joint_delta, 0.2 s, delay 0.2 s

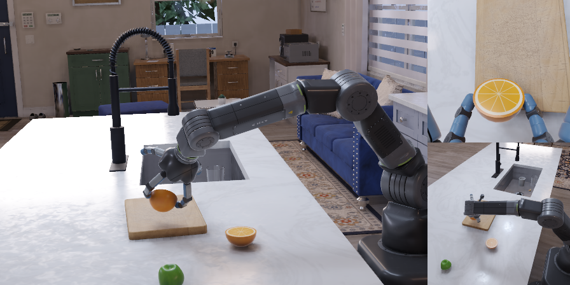R joints -31 34 -27 74 148 -63 72, 654 -28 118, 34 -63 -70, -51 50 -70, 147, tips 0 -110 131, 104 0 134, 3 53 147, -53 -3 147. Camera 648 1622 576, -7 -98 -21, -100 8 -4

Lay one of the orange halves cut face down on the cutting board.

R718466662474591500464485i501500499m491486498r514509498
